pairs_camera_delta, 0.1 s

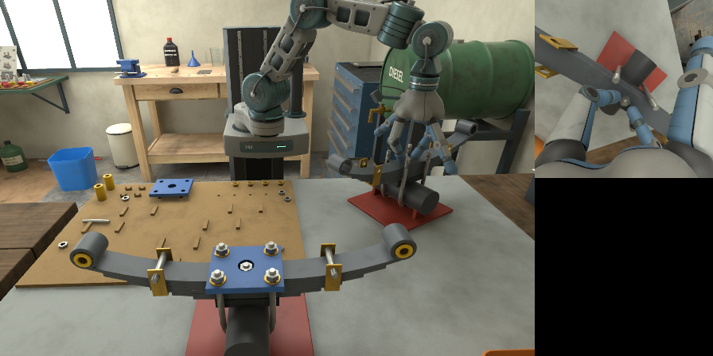R 348 -59 807, 1 88 47, 94 -17 30, 22, tips 0 -20 157, 124 0 138, 0 21 158, -124 0 138. Base. Camera 487, -2 -89 -46

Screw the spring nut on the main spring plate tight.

position x=+0 y=+7 z=+3 rotation rx=-0.1 ry=+0.1 rz=-0.1 grip=-1 thumb thumb_x=+0 thumb_y=+0 thumb_z=+0 index index_x=+1 index_y=+0 index_z=+0 middle middle_x=+0 middle_y=+0 middle_z=+0 ring ring_x=+1 ring_y=+0 ring_z=+1 | base forward=+0 left=+0 turn_left=+0.0
